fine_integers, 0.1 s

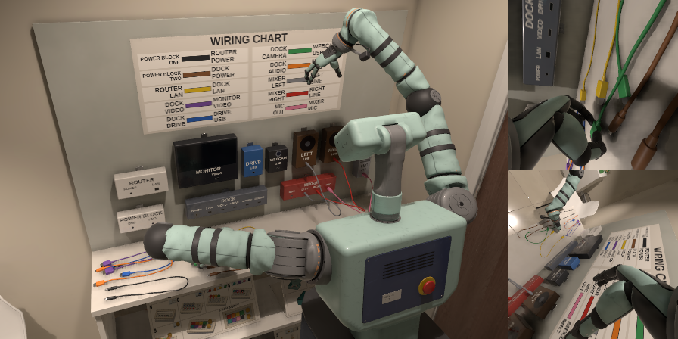R 535 -81 606, 44 -29 -85, 27 94 -19, 81, tips 13 -10 103, 18 89 104, 3 90 105. L 483 381 8, 3 52 -86, -100 3 -2, 5, tips 14 -27 90, 16 -50 92, 5 -38 53. Base. Camera -506 530 921, 82 -30 -48, -34 -94 1
53486,-8056,60563,2996,26056,-3428,8060,1265,-1040,10328,1782,8902,10427,339,8965,10527,48295,38079,821,-18807,19312,5044,494,1395,-2659,9048,1568,-5015,9181,531,-3809,5252,0,0,0

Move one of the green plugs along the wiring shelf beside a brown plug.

53431,-8059,60582,2999,26051,-3428,8060,1258,-1031,10331,1785,8896,10429,337,8961,10529,48206,38405,236,-18812,19301,5027,0,1595,-3758,8448,1768,-3915,8581,531,-3809,5152,-4,-13,-1
